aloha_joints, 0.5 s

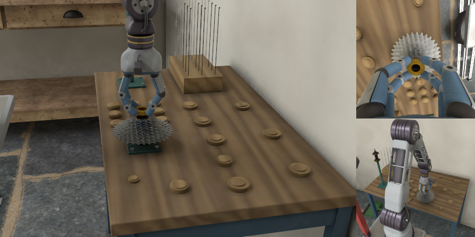R joints -1 21 128 -1 31 -166, 728 4 106, 0 -1 -100, -98 21 0, 18, tips 19 -16 147, 18 18 146, -18 18 146, -18 -17 146. Torso joints 320. Base. Camera 599 -937 519, 20 88 -42, 98 -22 1
[-0.016, 0.375, 2.233, -0.021, 0.533, -2.900, 0.15, 0.019, -0.016, 0.147, 0.018, 0.018, 0.146, -0.018, 0.018, 0.146, -0.018, -0.017, 0.146, 0.320, 0.000, 0.000, 0.000]

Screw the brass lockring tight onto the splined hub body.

[-0.012, 0.391, 2.243, -0.014, 0.502, -2.909, 0.02, 0.019, -0.008, 0.144, 0.018, 0.005, 0.142, -0.018, 0.006, 0.142, -0.018, -0.007, 0.142, 0.320, 0.000, 0.000, 0.000]
